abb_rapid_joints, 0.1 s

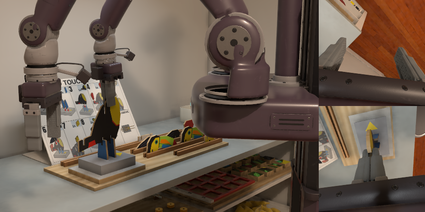R joints 12 22 30 93 -8 36 -60, 432 -284 1012, -5 -7 -100, -82 57 0, 5. L joints -2 26 22 98 0 34 2, 452 174 1017, 0 0 -100, 0 100 0, 94. Torso joints 801. Base. Camera 73 1065 1267, 15 -97 -19, -99 -15 0
T_ROB_R: MoveAbsJ [11.7,22.4,30.3,93.1,-8.0,36.4,-60.2], vmax, fine, tool0;
T_ROB_R: g_MoveTo 5.2;
T_ROB_L: MoveAbsJ [-2.2,26.2,21.6,98.4,-0.3,33.7,2.4], vmax, fine, tool0;
T_ROB_L: g_MoveTo 94.0;
Set_torso [800.8];
Set_base [0.0,0.0,0.0];

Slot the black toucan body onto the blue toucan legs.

T_ROB_R: MoveAbsJ [11.5,23.1,30.6,92.8,-8.1,35.6,-59.9], vmax, fine, tool0;
T_ROB_R: g_MoveTo 0.3;
Set_base [0.1,0.1,0.0];
